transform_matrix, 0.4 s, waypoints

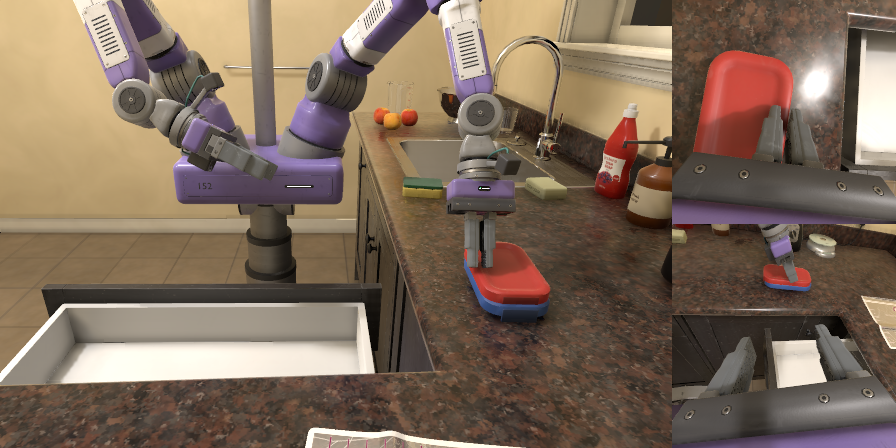R 405 46 1079, 21 88 -42, 94 -7 32, 70. L 507 385 967, 51 -4 -86, -8 -100 0, 11. Camera 1123 138 1304, -91 3 -41, 3 100 2
right matrix: -0.259 0.943 0.208 0.405 0.462 -0.068 0.884 0.046 0.848 0.325 -0.419 1.079; gripper: 0.070
left matrix: 0.857 -0.082 0.508 0.507 -0.073 -0.997 -0.038 0.385 0.510 -0.004 -0.860 0.967; gripper: 0.011

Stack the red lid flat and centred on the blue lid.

right matrix: -0.199 0.976 0.093 0.419 0.644 0.058 0.763 0.129 0.739 0.211 -0.640 1.037
left matrix: 0.740 -0.514 0.434 0.456 -0.445 -0.858 -0.256 0.381 0.504 -0.004 -0.863 0.965; gripper: 0.000
